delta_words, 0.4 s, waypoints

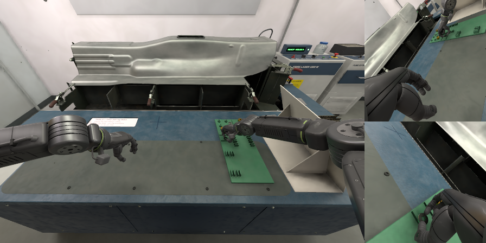R 237 555 510, 0 100 0, -35 0 94, 8, tips 15 24 91, 15 52 92, 6 37 54, -8 36 48, -18 34 44. L -186 392 288, 1 100 0, -50 0 -87, 28, tips 13 -19 105, 20 -60 106, 5 -60 106, -8 -33 55, -18 -33 50. Base. Head 0 40. Camera 1329, 0 65 76, 100 0 0

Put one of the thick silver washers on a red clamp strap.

R down 7 tipaway 0 close 8t501504499i501496498m500500500r500500500l500500500 L right 0 close 1t500501500m500500500r500500500l500500500 B500500500 E501500
